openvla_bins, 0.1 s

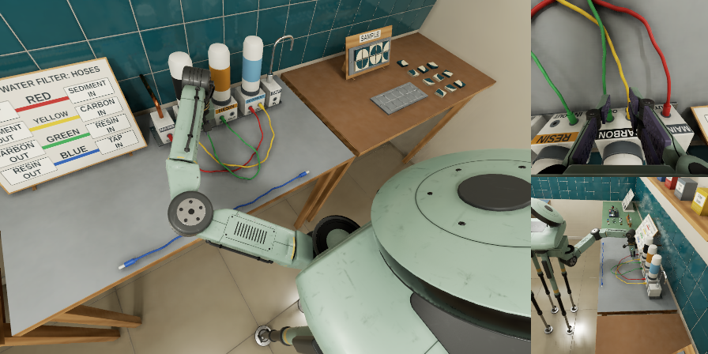R -232 -164 884, -19 39 90, -89 31 -32, 30. Base. Camera 1616, 11 -54 -83

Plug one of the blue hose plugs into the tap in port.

143 133 126 127 135 140 63 128 128 128
